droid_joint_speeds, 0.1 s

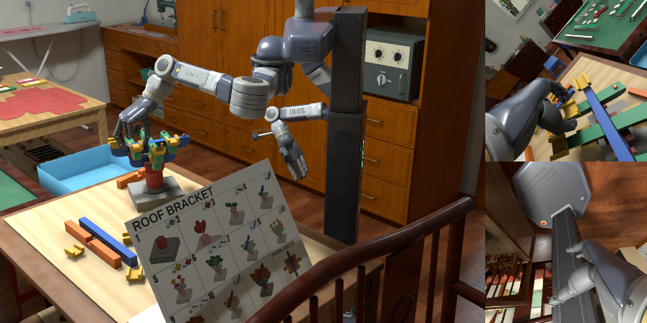R joints -3 -34 9 112 39 -115 77, 85 -81 763, -42 90 -13, -31 -27 -91, 96, tips 15 -12 123, 21 106 124, 4 106 125, -13 107 122, -28 104 102. L joints 90 96 -82 111 65 -77 65, 433 442 1029, 3 0 -100, -76 -65 -2, 46, tips 15 -16 125, 24 -77 126, 7 -76 125, -10 -40 64, -21 -39 59. Torso joints 560. Base. Camera -324 1762 1606, 28 -87 -40, -95 -30 -3

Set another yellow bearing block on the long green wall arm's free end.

[0.00, 0.00, 0.00, 0.00, 0.00, 0.00, 0.00, 0.00, 0.000, 0.000, 0.000, 0.000, 0.000, 0.000, 0.000, 0.000, 0.000, 0.000, 0.000, 0.000, 0.000, 0.000, 0.000, 0.07, 0.18, 0.28, -0.14, 0.26, -0.24, -0.05, 0.52, 0.000, 0.000, 0.000, 0.000, 0.000, 0.000, 0.000, 0.000, 0.000, 0.000, 0.000, 0.014, 0.000, 0.000, 0.000, 0.000, 0.000, 0.000, 0.00]
